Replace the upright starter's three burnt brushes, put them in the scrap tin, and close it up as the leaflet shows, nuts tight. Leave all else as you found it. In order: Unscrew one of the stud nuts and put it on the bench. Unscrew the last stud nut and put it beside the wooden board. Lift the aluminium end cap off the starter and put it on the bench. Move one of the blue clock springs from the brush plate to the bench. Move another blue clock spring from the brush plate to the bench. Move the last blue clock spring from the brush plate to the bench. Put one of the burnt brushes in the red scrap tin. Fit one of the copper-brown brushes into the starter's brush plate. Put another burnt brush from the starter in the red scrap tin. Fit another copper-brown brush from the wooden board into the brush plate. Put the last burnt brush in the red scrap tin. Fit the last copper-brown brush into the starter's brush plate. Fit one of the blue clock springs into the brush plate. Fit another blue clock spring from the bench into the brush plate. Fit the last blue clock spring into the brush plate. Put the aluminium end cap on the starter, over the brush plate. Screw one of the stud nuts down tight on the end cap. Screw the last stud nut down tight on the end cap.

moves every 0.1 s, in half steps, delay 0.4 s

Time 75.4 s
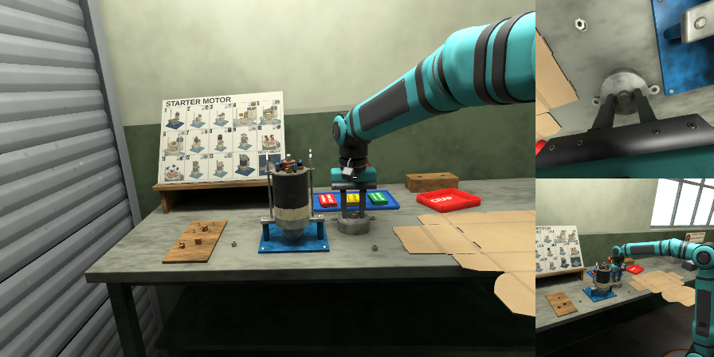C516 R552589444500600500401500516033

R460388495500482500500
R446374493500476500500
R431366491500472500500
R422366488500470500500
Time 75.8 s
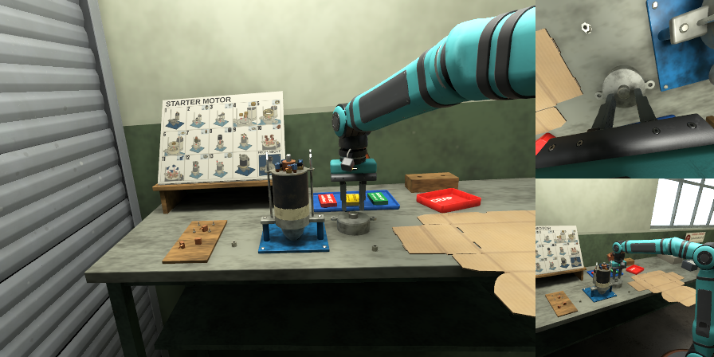C516 R551580444500600500401500515033

R411372483500468500500
R402382481501466502500
R398402477501468502500
R401422475500472500500
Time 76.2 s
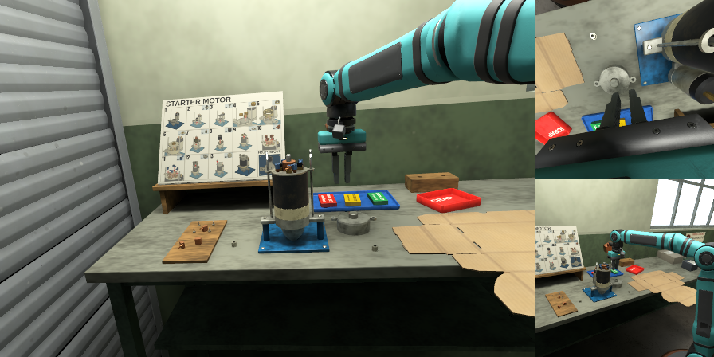C516 R541559443500600500400500501016

R414448477498476501500
R430470482498482501500
R458492491
R480506497
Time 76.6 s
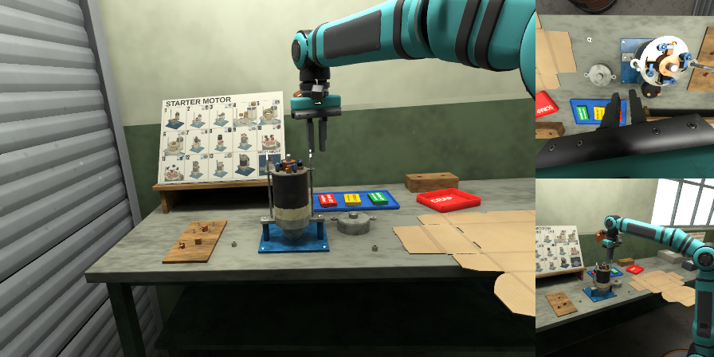C516 R524539440500600500402500481016

hold
hold
hold
hold
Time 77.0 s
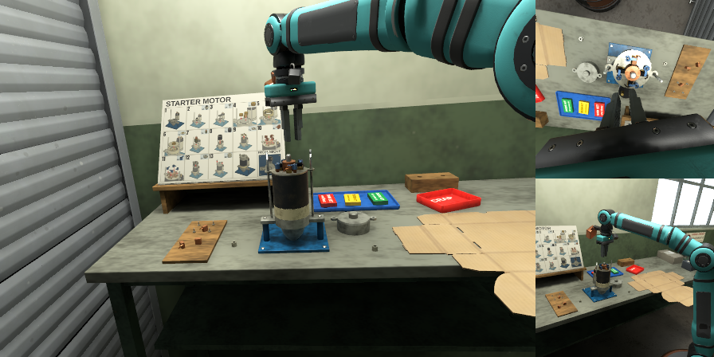C516 R513534437500600500404500471016

R505496497500516500500
R510494492500534500500
R515494489500554500500
R518494488500568500500
R520498487500576500500
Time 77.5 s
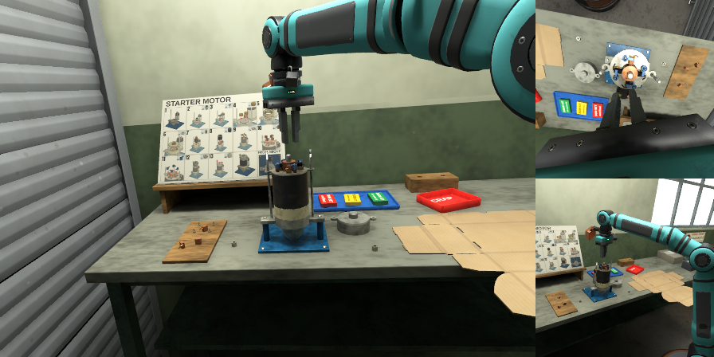C516 R512535437500600499404500471016

R520502487502576499500
R516512489502566499500
R514522492500554500500
R509534495500534500500
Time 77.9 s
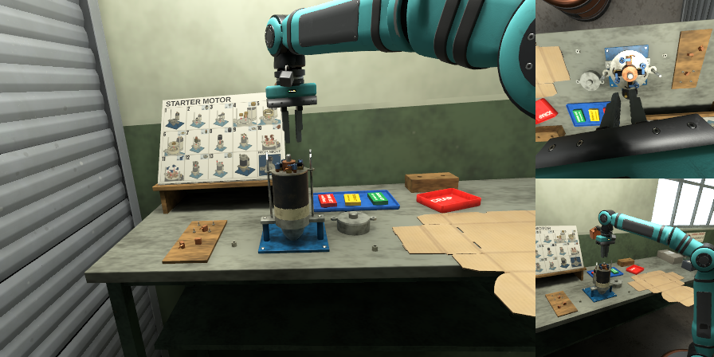C516 R515535436500600499400500505016

R505540497
R503540496
R501536497
R501528497
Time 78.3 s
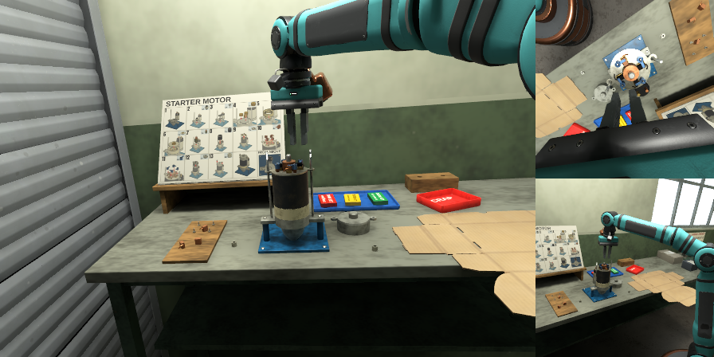C516 R517538434499600500410500543016

R501520497
R501510497
R501504497500500500484
hold
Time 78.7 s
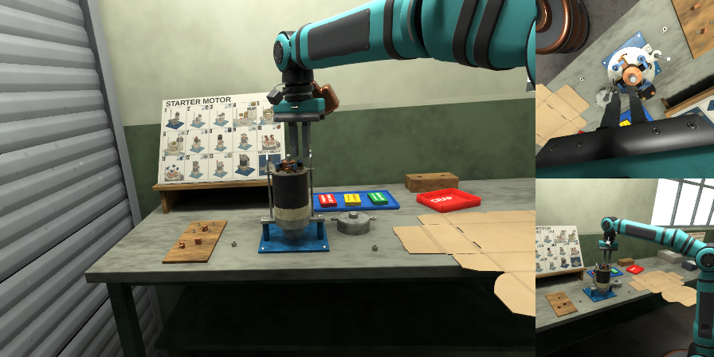C516 R518544434500600500412500547016

hold
hold
hold
hold
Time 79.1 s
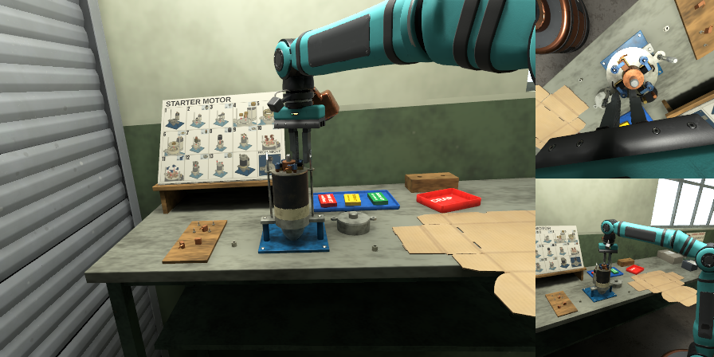C516 R518547434500600500411500546012

R500490500
R500482500
R502468499
R501458497
R501448497
R498442497500498500500
R484448488500488500500
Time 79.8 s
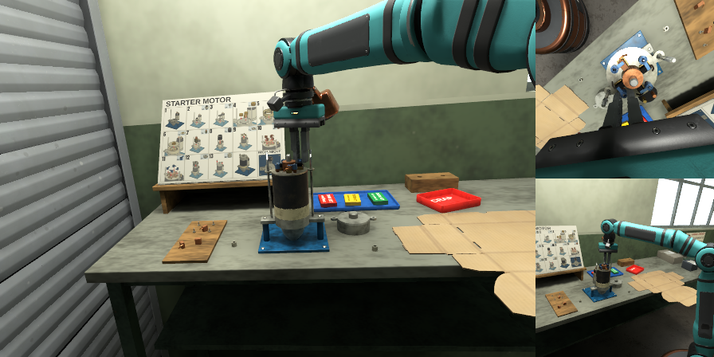C516 R518546434500600500411500546010

R468458479500474500500
R443478468500454500500
R426496461500440500500
R409518457500426500500
